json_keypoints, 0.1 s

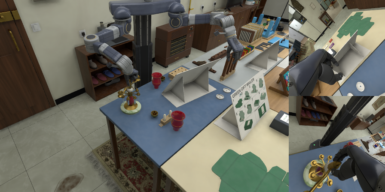R 423 -272 220, 0 0 -100, -86 52 0, 19, tips 15 29 124, 24 64 125, 6 62 125, -10 40 65, -21 39 59. L 581 359 351, 0 5 -100, -99 -15 -1, 12, tips 15 -28 124, 15 -66 125, 6 -43 74, -10 -40 66, -21 -39 60. Base. Camera 1410 -500 917, -74 25 -63, 32 95 0
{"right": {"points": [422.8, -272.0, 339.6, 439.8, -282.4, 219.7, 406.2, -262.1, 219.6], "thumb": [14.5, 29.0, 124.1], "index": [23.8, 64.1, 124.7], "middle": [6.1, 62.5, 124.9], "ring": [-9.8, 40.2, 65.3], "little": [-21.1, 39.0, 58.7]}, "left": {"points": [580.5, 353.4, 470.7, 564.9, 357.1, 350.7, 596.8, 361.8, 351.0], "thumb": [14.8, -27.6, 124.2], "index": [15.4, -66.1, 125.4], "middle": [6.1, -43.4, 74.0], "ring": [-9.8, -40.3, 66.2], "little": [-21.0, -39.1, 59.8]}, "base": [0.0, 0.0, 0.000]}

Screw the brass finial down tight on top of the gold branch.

{"right": {"points": [422.5, -273.6, 339.4, 429.0, -283.4, 219.4, 416.3, -263.7, 219.4], "thumb": [17.1, 47.3, 118.2], "index": [22.3, 56.1, 122.8], "middle": [5.7, 54.6, 121.5], "ring": [-9.8, 40.2, 62.4], "little": [-20.6, 39.0, 56.1]}, "left": {"points": [580.4, 352.1, 471.3, 564.6, 355.8, 351.3, 596.8, 360.5, 351.6], "thumb": [15.5, -26.9, 124.2], "index": [15.9, -66.0, 125.4], "middle": [5.7, -43.7, 73.6], "ring": [-9.9, -40.2, 65.7], "little": [-21.6, -39.2, 59.4]}}
